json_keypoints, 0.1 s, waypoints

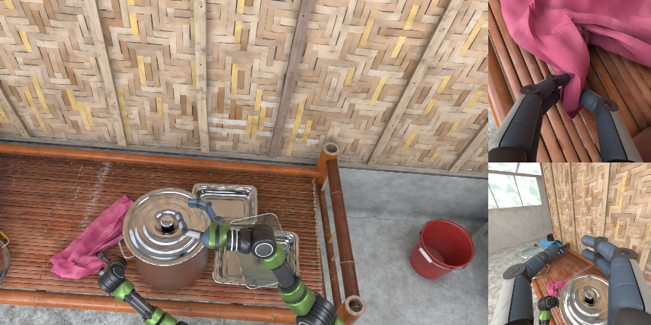R 450 495 694, 59 81 4, 81 -59 0, 35, tips 0 -27 146, 12 26 147, -12 26 146. L 526 861 23, 24 51 -83, 86 -50 -6, 0, tips 0 5 146, 12 -8 148, -12 -7 147. Camera -176 384 1783, 60 -3 -80, 4 -100 7
{"right": {"points": [379.2, 398.6, 689.7, 427.8, 511.6, 694.5, 472.3, 479.0, 694.3], "thumb": [0.0, -26.7, 145.8], "index": [11.5, 25.8, 146.9], "middle": [-11.5, 25.5, 146.2]}, "left": {"points": [497.4, 800.1, 122.4, 534.5, 856.5, 22.7, 517.2, 866.5, 23.9], "thumb": [0.0, 5.3, 145.9], "index": [11.5, -7.6, 147.7], "middle": [-11.5, -7.2, 147.3]}}

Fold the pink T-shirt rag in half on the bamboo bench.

{"right": {"points": [380.5, 397.4, 690.2, 427.8, 511.0, 694.3, 472.9, 478.8, 694.0], "thumb": [0.0, -27.3, 146.0], "index": [11.5, 26.5, 146.6], "middle": [-11.5, 25.8, 146.6]}, "left": {"points": [497.1, 801.2, 123.2, 534.2, 857.6, 23.5, 517.0, 867.6, 24.7], "thumb": [0.0, -10.0, 137.8], "index": [11.5, 8.0, 140.7], "middle": [-11.5, 6.3, 141.2]}}
